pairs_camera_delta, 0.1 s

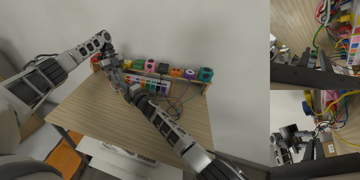R -66 -29 602, -63 -52 57, 0 74 67, 7. L -85 -49 613, 30 90 32, 77 -43 47, 29. Base. Head 25 42. Camera 505, 0 -74 -67

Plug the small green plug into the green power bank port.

R: position x=+0 y=+0 z=+0 rotation rx=+0.1 ry=+0.0 rz=+0.0 grip=-7 | L: position x=+0 y=+0 z=+0 grip=-29 | base forward=+0 left=+0 turn_left=+0.0
